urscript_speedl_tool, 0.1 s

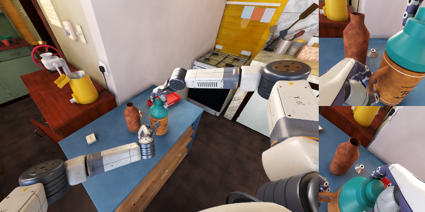R 1 472 528, 1 100 -1, -71 1 70, 73, tips 15 2 125, 24 91 126, 6 91 125, -10 42 64, -22 39 58. L -36 610 444, 46 71 54, 76 0 -65, 18, tips 15 -31 124, 21 -63 125, 4 -63 126, -12 -64 122, -28 -66 110. Base. Head -21 43. Camera 1472, 0 68 73, 100 0 0

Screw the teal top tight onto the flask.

speedl(in_tool([-0.003, 0.002, -0.002, -0.01, 0.00, -1.22]), a=5) # right
rq_move(61) # right
set_thumb([0.000, 0.000, 0.000]) # right
set_index([0.000, 0.000, 0.000]) # right
set_middle([0.000, 0.000, 0.000]) # right
set_ring([0.000, -0.011, 0.007]) # right
set_little([0.008, -0.001, 0.012]) # right
speedl(in_tool([0.000, 0.000, 0.000, 0.00, 0.00, 0.00]), a=5) # left
rq_move(208) # left
set_thumb([0.000, 0.000, 0.000]) # left
set_index([0.000, 0.000, 0.000]) # left
set_middle([0.000, 0.000, 0.000]) # left
set_ring([0.000, 0.000, 0.000]) # left
set_little([0.000, 0.000, 0.000]) # left
set_base([0.000, 0.000, 0.00])
set_head([0.00, 0.00])
